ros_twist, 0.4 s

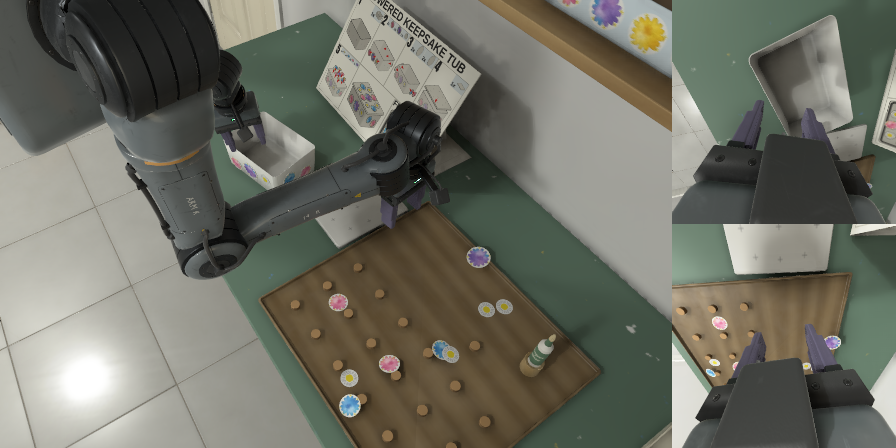R 390 -276 147, 0 0 -100, 100 0 0, 58. L 291 94 123, 18 9 -98, 87 -48 12, 56. Base. Camera -89 -655 923, 38 45 -81, 76 -66 -1

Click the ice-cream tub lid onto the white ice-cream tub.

right_twist: {linear: {x: 0.000, y: 0.000, z: 0.000}, angular: {x: 0.00, y: 0.00, z: 0.00}}
right_gripper: {position: 0.058}
left_twist: {linear: {x: 0.035, y: 0.020, z: 0.013}, angular: {x: 0.26, y: -0.26, z: -1.61}}
left_gripper: {position: 0.056}
cmd_vel: {linear: {x: 0.000, y: 0.000}, angular: {z: 0.000}}
